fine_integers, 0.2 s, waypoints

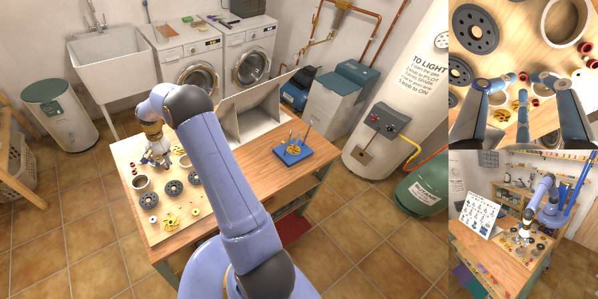R 603 68 58, 0 1 -100, 97 25 0, 28, tips 0 -22 147, 19 11 147, -19 11 147. Base. Head -29 49. Camera 9 114 754, 58 -32 -75, -48 -88 0
60325,6800,5814,-19167,-24786,-50,2792,0,-2200,14698,1907,1120,14677,-1901,1062,14667,0,0,0,-4989,8491

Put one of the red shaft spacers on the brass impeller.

60620,6400,4424,-18812,-25124,-60,2802,0,-2179,14635,1878,1096,14678,-1900,1057,14612,6,6,0,-4987,8491
